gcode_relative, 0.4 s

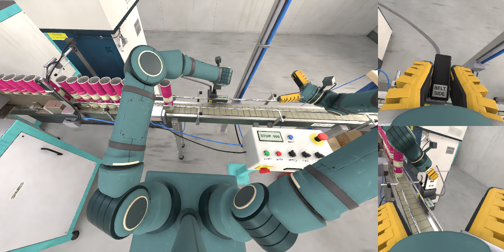R 532 -394 275, 56 82 -7, 77 -49 42, 87. L 694 -120 166, 74 0 -67, 0 -100 0, 21. Camera 78 3 657, 51 3 -86, 5 -100 0

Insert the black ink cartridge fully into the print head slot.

T2 G91 G1 X0.4 Y-0.2 Z-10.1 A0.0 B0.0 C0.0 S6.2
